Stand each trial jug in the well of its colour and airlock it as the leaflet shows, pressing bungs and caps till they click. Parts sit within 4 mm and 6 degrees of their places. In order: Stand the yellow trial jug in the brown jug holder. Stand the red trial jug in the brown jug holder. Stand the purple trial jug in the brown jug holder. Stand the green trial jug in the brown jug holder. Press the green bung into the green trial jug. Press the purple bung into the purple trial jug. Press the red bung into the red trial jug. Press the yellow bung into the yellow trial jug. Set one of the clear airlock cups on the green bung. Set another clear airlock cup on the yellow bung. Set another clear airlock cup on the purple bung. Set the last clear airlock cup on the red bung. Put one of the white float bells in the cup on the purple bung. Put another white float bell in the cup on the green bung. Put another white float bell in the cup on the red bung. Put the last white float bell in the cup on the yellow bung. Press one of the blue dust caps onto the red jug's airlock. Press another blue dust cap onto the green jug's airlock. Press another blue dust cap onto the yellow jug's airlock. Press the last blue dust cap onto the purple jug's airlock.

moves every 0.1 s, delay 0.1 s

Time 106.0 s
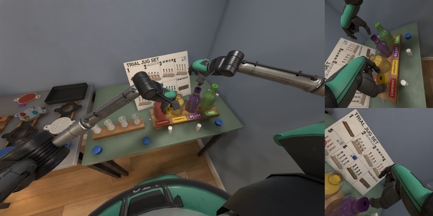C551 R545585372507594532451475583043t515507624i515586625m506544574r490540566l479539560e618539282 L509598332500600500435499424016t517476624i519435626m507455563r490457556l478458551e423574273 E486548

R516501508491516505500 L526477538501505500500
R516501508491516504500 L526481539500505499500t504467488i503532485e533470522
R516501508491516504500 L523490534500504499500t503468488i505531486e526468519
R516501508491516504500e495498508 L516502525501503500500t501469489i505530487e516476512
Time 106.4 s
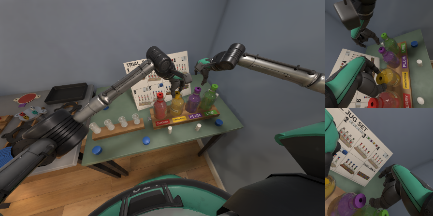C551 R552586375506599516477486596043t515507624i515586625m506544574r490540566l479539560e616540285 L521588350500600499429499430016t518476624i516435625m507455563r490457556l478458551e440559286 E486548

R516502508491516504500 L508509515e507487505
R516501508492517505500 L502506507
R513501506493513504500
R507500503496507501500 L500501499501500499500
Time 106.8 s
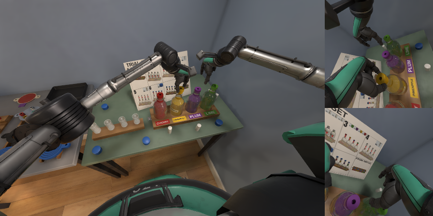C551 R558587378502600503498497600043t515507624i515586625m506544574r490540566l479539560e614539287 L525590356499600499428499431016t518476624i516435626m507455563r490457556l478458551e443555287 E486548

R502500500499502500500
hold
hold
hold
